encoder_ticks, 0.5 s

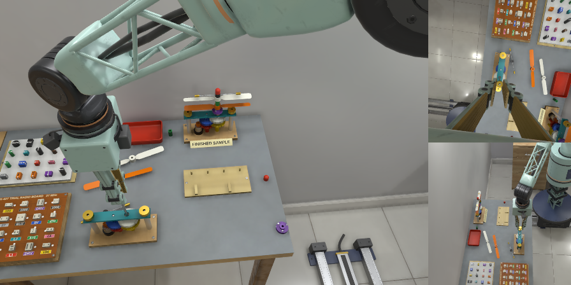R joints 57 50 76 0 54 -27, 537 -786 203, 0 0 -100, -51 -86 0, 17. Torso joints 155. Base. Camera 600 -331 879, -37 -51 -78, -81 58 1
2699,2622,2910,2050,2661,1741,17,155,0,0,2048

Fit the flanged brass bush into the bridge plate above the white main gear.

2699,2662,2928,2050,2601,1741,0,155,0,0,2048
